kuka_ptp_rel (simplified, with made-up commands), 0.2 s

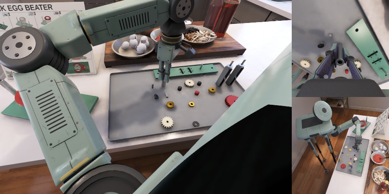R joints -2 112 75 106 64 97 52, 472 -371 71, 0 1 -100, 32 -95 0, 15. Torso joints 611. Base. Head -40 50. Camera 215 -50 421, 49 -41 -77, -64 -76 0

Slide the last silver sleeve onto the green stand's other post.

PTP_REL {A1 0.52, A2 2.02, A3 -2.28, A4 -3.09, A5 -2.23, A6 2.70, A7 0.96}
GRIP(0.4)
